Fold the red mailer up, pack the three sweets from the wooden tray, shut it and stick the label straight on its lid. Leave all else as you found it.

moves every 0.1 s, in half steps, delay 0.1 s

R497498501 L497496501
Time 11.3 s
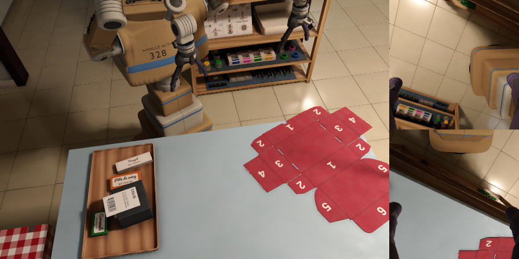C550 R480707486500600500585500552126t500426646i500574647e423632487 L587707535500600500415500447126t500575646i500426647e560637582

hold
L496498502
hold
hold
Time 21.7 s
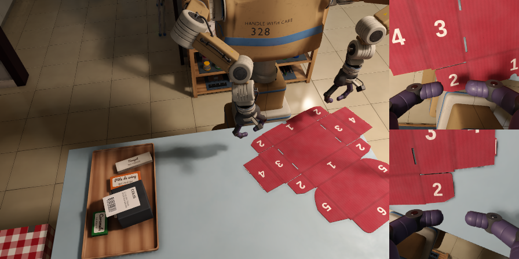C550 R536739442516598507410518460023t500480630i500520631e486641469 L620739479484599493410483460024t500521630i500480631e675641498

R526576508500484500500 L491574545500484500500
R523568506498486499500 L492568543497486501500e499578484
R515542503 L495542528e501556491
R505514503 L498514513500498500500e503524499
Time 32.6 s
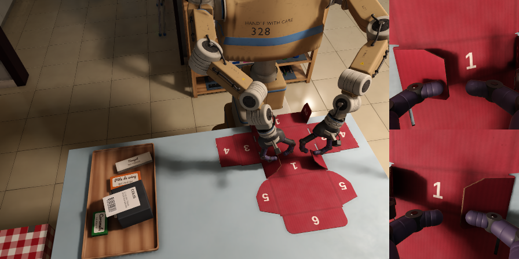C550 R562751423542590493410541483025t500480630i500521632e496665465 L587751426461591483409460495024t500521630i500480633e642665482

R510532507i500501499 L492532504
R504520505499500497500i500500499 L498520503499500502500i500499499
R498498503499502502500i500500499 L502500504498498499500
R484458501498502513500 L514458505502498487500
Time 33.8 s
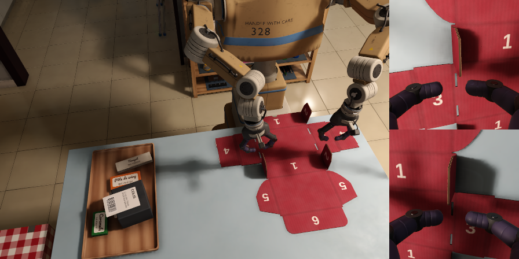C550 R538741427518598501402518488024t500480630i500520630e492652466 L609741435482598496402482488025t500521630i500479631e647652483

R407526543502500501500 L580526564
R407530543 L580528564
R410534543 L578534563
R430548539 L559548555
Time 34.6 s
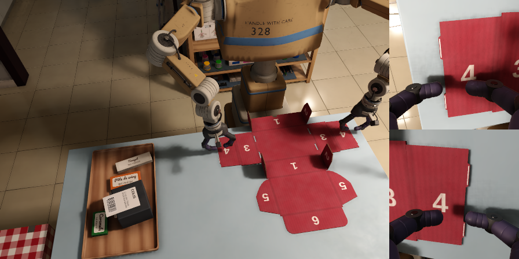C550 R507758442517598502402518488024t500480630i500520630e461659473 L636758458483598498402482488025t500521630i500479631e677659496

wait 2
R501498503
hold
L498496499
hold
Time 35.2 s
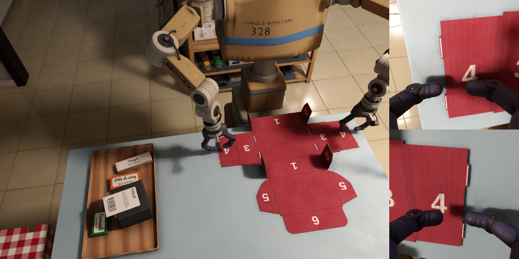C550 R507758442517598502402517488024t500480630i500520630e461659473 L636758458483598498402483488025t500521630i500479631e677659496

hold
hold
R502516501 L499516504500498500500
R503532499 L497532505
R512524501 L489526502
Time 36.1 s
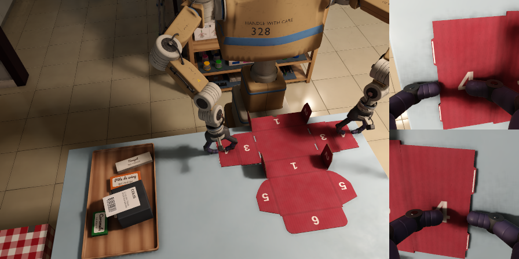C550 R509762442517599502402517488026t500480630i500523631e464662472 L633762457483599498402483487027t500521630i500477631e674662494

R509474504i500495498 L492474502i500505499
R511468505i500494498 L487468501i500506498
R517464504i500492497 L481464499i500508497
R525460505i500491497 L472460498i500509497
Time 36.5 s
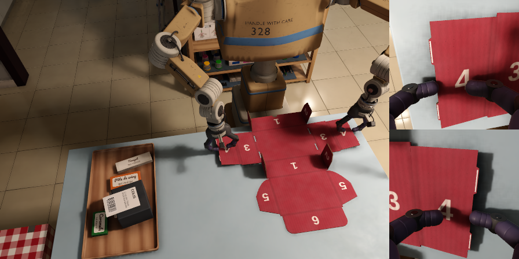C550 R510758442517599502402517488029t500480630i500525632e463659472 L632758457483599498402483487030t500521630i500474633e675660494

R537458506i500489496 L462458498i500512496
R548462508i500488496 L452462496i500514495
R555470508501498498500i500485496 L443470495i500516495
R561482510i500484497 L436482495i500518495
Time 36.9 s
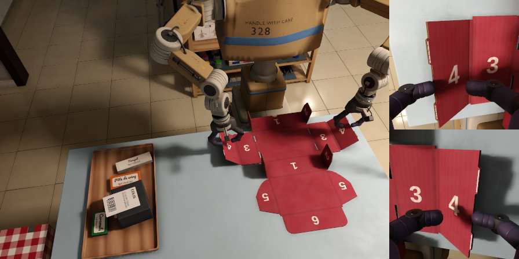C550 R515749442516599502402516488031t500480630i500527631e466655471 L627749456484599498402484487033t500521630i500471632e672655493

R552498509501500496500 L445498496499502504500i500515498
R505512503502500482500 L493512503499500516500i500506502
R458524498504500469500i500501505 L543524508496500531500i500499505
R446538497504500462500i500507507 L554538510496500538500i500494508
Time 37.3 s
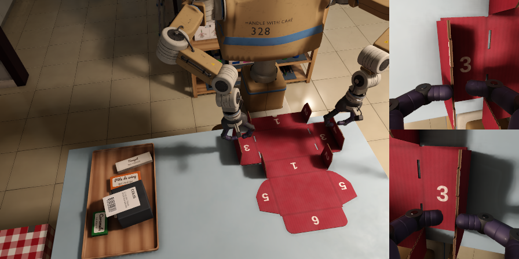C550 R523747443521598503403521488012t500480630i500508623e468655470 L619748455479598497403479488011t500521630i500493623e669655491

R458548498505500465500i500512511 L542548509495500535500i500488511
R476542500503500478500i500516513 L524540507496500524500i500482515
R493526503501500491500i500521516 L510514500498500511500i500487506
Ri500508502 Li500494500
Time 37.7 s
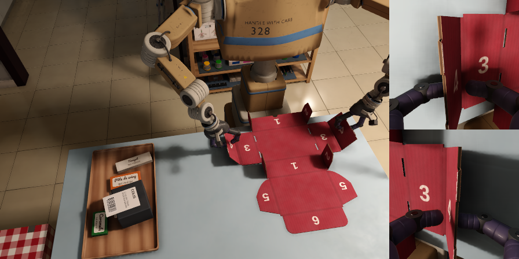C550 R515755443542590506410543489017t500480630i500513629e455664477 L627755456458590495410457489019t500521630i500485631e683664501

Ri500502499 Li500498498
Li500500498
Ri500499499
R500496500
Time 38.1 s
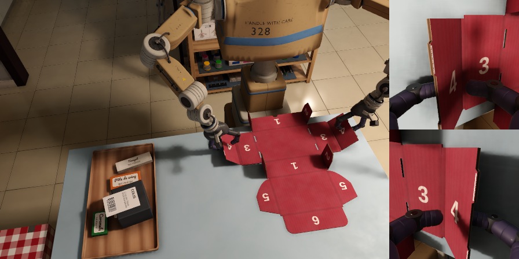C550 R515755443543590506411544489024t500480630i500521631e454664477 L627755456457590495411456489025t500521630i500480631e684665502

hold
hold
hold
R505502503499500497500t500505500i500495500 L496502502499500502500t500495499i500505500
R509508504501500496500 L492508502499500504500
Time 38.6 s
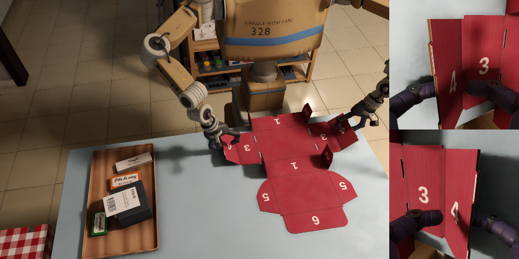C550 R515755442543590506411544489024t500480630i500520631e454664477 L627755456457590495411456489024t500521630i500480630e684665502

R511512505501500496500i500495500 L489512502499500504500t500496500i500505500
R511512505501500496500t500503500i500495499 L489510502499500504500t500497500i500505500
R507506505i500495499 Li500505500
Rt500503500i500495500 Lt500497500i500502500
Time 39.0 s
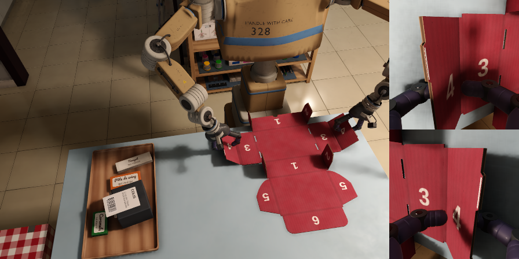C550 R517758443546589506412546489013t500485630i500515631e455666477 L625758456454589494412454489014t500516630i500485631e683667502

Rt500503500i500500501 Lt500497500i500499500
Rt500503500i500501500 Lt500496500
Rt500504500 Lt500496500
R503496502499500502500t500504500 L497496501499500497500t500496500
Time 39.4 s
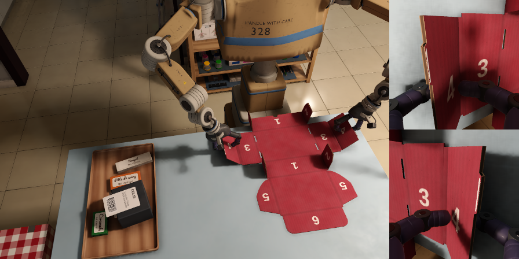C550 R518758443547588506412547489008t500488630i500513631e455666477 L625758456454588494412453489009t500512630i500486631e683667502

R519482504498500511500t500504500 L482484498501500488500t500496500
R535468502497500522500t500504500 L465470495502500479500t500497500e454466457
R542462502496500527500t500499500i500498499e562458462 L460462492503500475500t500497500
R542462502497500525500t500502497i500491495 L461462490503500475500t500500498i500506497
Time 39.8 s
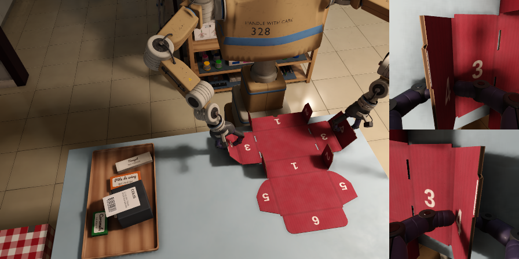C550 R521755443539592505409540489004t500493630i500514631e459664474 L621755455461592495409460489006t500507630i500485631e679663498

R539460500496500524500t500506494i500484491 L462460491503500475500t500496496i500513493
R537460499497500522500t500510493i500480488 L465460491504500476500t500492493i500520488
R542460499497500522500i500481489 L461460490503500478500t500491493i500520488
R547462498496500519500 L456464487502500482500i500519490
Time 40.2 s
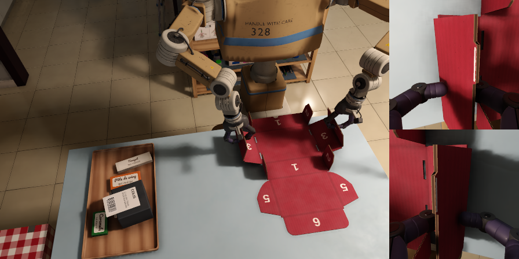C550 R528748442522597503403522488002t500494628i500513629e472655469 L615748453478598497403478488004t500506628i500485630e666655490

R553466497498498518500 L450466485502500482500
R553474497499498519500 L448472484502500482500
R554482498498500518500 L448482484502500482500
R547488498497500515500t500507495i500486493 L457488488501500484500t500494496i500514494
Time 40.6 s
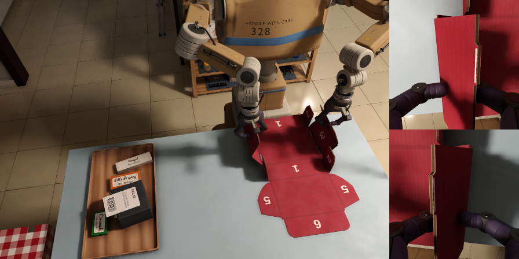C550 R537740442508600501401508487002t500494629i500513629e489649467 L606740450492600499401492487003t500506628i500486629e649649484

R495498497499500502500t500502498i500495498 L508498498499500497500t500498499i500505499
R442506492502500489500t500499500i500501501 L558508508499500512500t500501500i500499500
R432514493503500485500t500497500i500503500 L568516510499500516500t500504500i500496500
R448516498502500487500t500494501i500506500 L554518510498500513500t500506501i500494500
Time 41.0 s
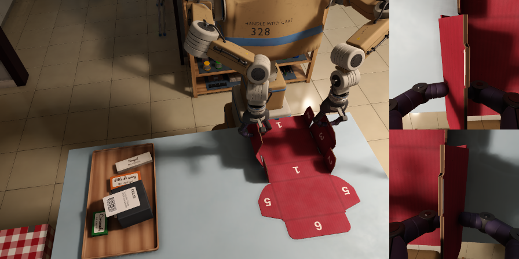C550 R536740440505600500401505488002t500494628i500512629e491648467 L607740449496600500401496487002t500505628i500487629e646648484

R456518501501500488500t500488502i500510501 L544516511498500511500t500512502i500491501
R460512499501500491500t500489501i500508501 L540510508499500509500t500511502
R468480497 L532482507499500504500i500496501
R478448500499500502500t500497500i500499501 L523450506499500497500i500501501
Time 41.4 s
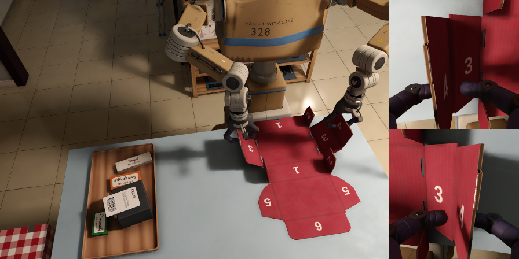C550 R526744439513599502402513488022t500483630i500521630e478651468 L617743450487599498402487488022t500517629i500478630e661651488

R483432500498500506500 L518432505501500496500i500503501
R484436501 L515434506501500496500t500501500
R490458500501500503500 L509458504
R496484502 L503486502501500498500
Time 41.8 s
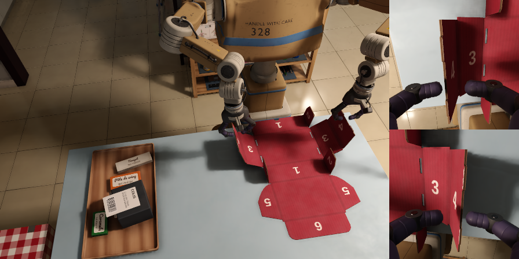C550 R522732438511599501401511488024t500480630i500521631e474644471 L622732451489599498401489488024t500520630i500479631e664643491

hold
hold
hold
hold
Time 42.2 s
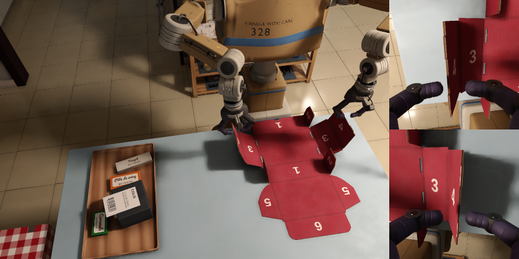C550 R522730438511599501401511488024t500480630i500520631e475643471 L622730451490599498401490488024t500521630i500480631e663642491

hold
L499498504
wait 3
R534494507503516499500t500494500i500506500 L475492541489500498500
R568488510506532499500 L449486579477500494500
R585486514506538499500 L440484595473500494500e494476505
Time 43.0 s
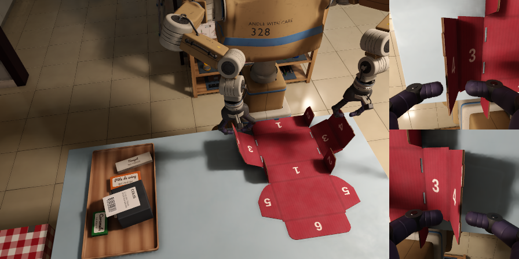C550 R524730438511599502401511492026t500478630i500521631e477643470 L620730454491599496401490488024t500521630i500480631e664642492

R585488514507538497500 L438488594473500496500e467474495
R577492511507538497500 L441510586475500495500
R571498510507538497500 L445536574475498495500
R559512509507538497500 L451564561475498495500e365516461
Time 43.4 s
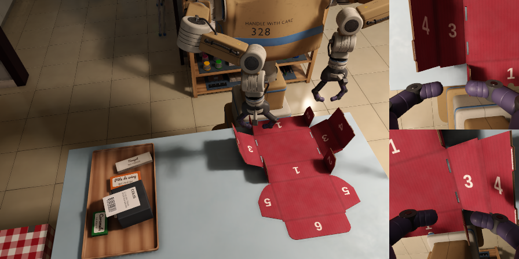C550 R542728441512599504403511521036t500473630i500526631e490644468 L608729472495597475401492490024t500521630i500480631e658637490

R550522508507538497500 L459578549476500496500e345538469
R543526508507538497500 L472576530485500497500e388560479
R543526508506536499500 L483568510493500500500
R545528509506536499500 L492564497
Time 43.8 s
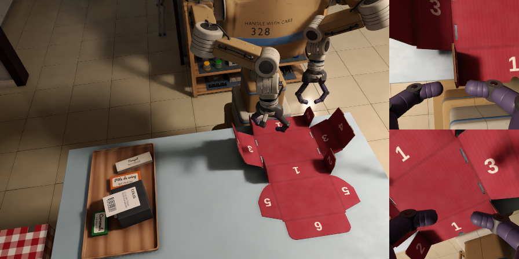C550 R553732442515599505413511548036t500473630i500526631e499649467 L599744481498592460401494491024t500521630i500480631e629645484

R548528508505538496500 L497560493t500496500i500505500
R542530509505538496500 L499536497
R536530508507538497500 Lt500496500i500505500
R532532507507538497500 Lt500497500i500505500
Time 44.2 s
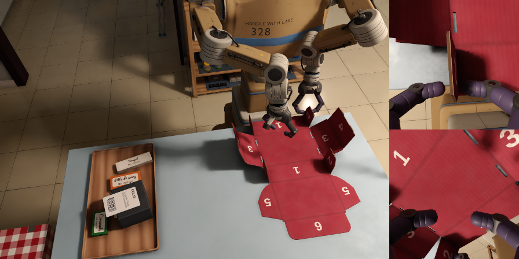C550 R563739443518598505429509570036t500473630i500526631e506656466 L598756480498591459401494491018t500518630i500483631e628657482

R524534507506538499500 Lt500497500i500505500
R520538506506538499500 Lt500497500i500505500
R515540506507538497500 Lt500497500i500505500
R513542506507538497500 Lt500496500i500505500
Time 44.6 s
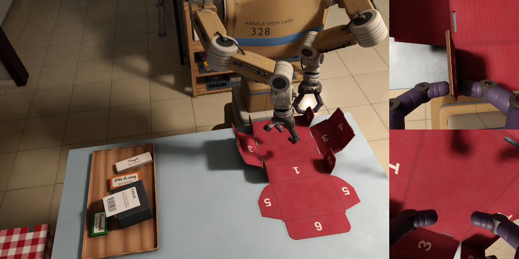C550 R569747444520598505452505588036t500473630i500526631e510663467 L598756480498591459401494491008t500514630i500489631e628657482

R511542505507538497500 Lt500496500i500505500
R511540505506538499500 Lt500496500i500504500
R511538505504534498500 Lt500501500i500501499
R507538505501522498500 Lt500498498i500505496
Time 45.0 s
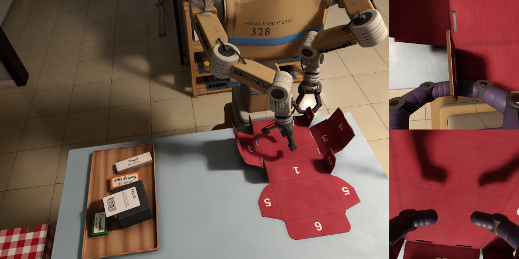C550 R572756445523597504478501598036t500473630i500526631e512671468 L598756480498591459401494491000t500510630i500493631e628657482

R502536504 Lt500495496i500510493
R499530504500500500500 Lt500493495i500512492
R499522502 Li500510494
R498522503 L500494500503500499500t500493496i500511494
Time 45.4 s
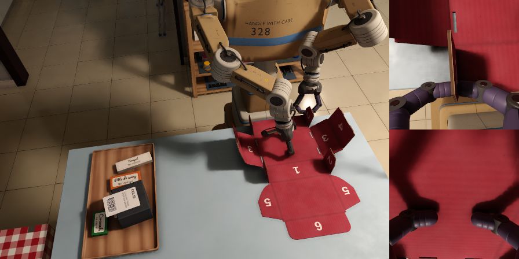C550 R573763445524597503488500599036t500474629i500527629e513676469 L598756480498591459401494491000t500510629i500495630e628657482

Ri500500503 L501488496506500499500
Rt500503502i500496502 L501482488507498500500t500492496i500511493
Rt500506501i500491500 L501478484508498498500
Rt500507500i500488499 L503476478511500498500
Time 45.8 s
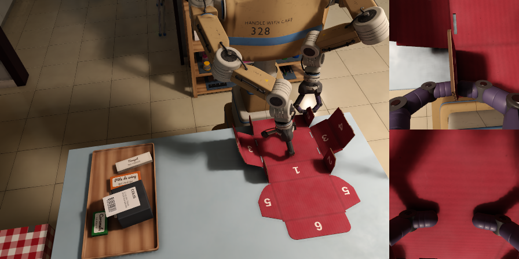C550 R573763445524597502488500599036t500474627i500527627e514676469 L598755479499593462401494490000t500510630i500495631e631655482

Ri500491499 L502476472513500499500
Rt500503502i500496501 L503478468513498499500
Rt500500503i500500503 L502478465513498499500
Rt500498504i500502504 L502482462514500500500
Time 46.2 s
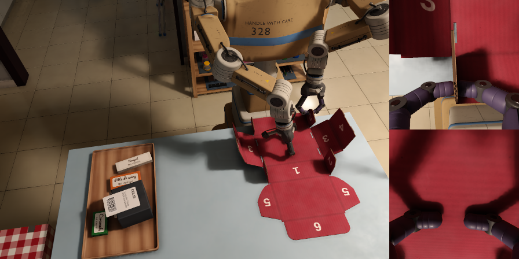C550 R573764444524597502488501599022t500479625i500518625e514677469 L599751474500596471401497488000t500509630i500495631e638651483

Rt500497504i500504504 L503488461516500499500
Rt500497504i500505504 L503494461516500499500
Ri500506504 L503498461513500499500
Rt500496504i500507504 L504504462513498499500
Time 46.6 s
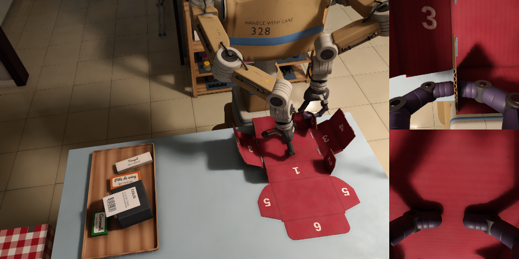C550 R573764444524597502488501599022t500479626i500517626e514677469 L599749467501598483401499488000t500509629i500495630e642649483

L503508463513498499500
L503512468513500499500
Ri500508505 L503514475511500498500
L501510484
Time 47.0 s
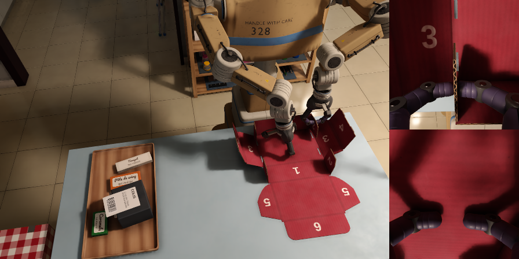C550 R573764444524597502488501599022t500479625i500517625e514677469 L600750460502600492401501488000t500509629i500494630e640651483

hold
L500502500
Rt500495505
L501502503497500501500t500495497i500509495
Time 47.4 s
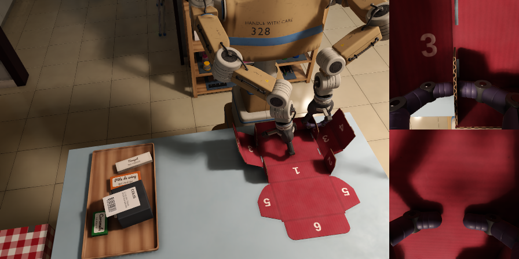C550 R573764444524597502488501599022t500479625i500517625e514677469 L600751458502600495401502488000t500509629i500494630e639652482

L500498507487500501500t500498499i500503498
L501494513477500501500t500501500i500499500
L500490517472500502500t500503500i500497500
L499488519472502502500t500505500i500495500
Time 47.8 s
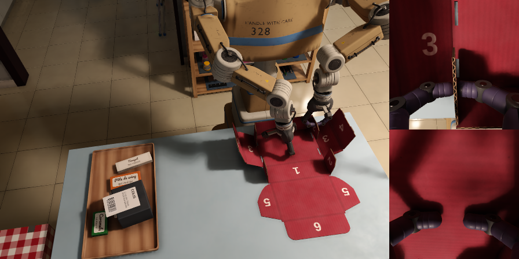C550 R573764444524597502488501599022t500479625i500517625e514677469 L600751459502599487401500488000t500510629i500494630e641651483

L497488529482502502500t500513501i500485500
L496490541t500509500i500487500e496488502
L494494547t500504500i500492500
L493492542
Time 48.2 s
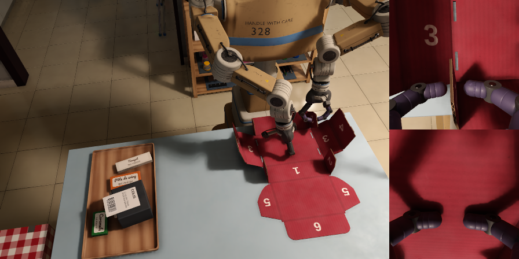C550 R573764444524597502488501599022t500479625i500517625e514677469 L600749465500596474401497489022t500521630i500482630e643649483

L495456521
L497420498500500500500
L494422467499500502500
L490446437497500501500
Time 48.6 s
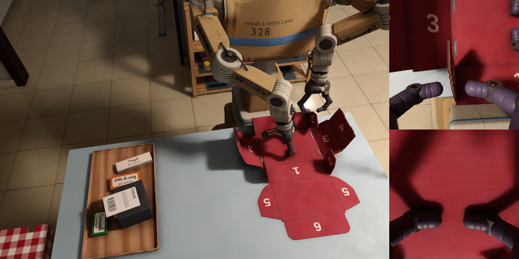C550 R573764444524597502488501599022t500479625i500517625e514677469 L599740469500596473401497489024t500520630i500480630e643642485

L488474412497500501500
L488494400496500502500
L499506395494500501500
L510512393492502502500e482524490
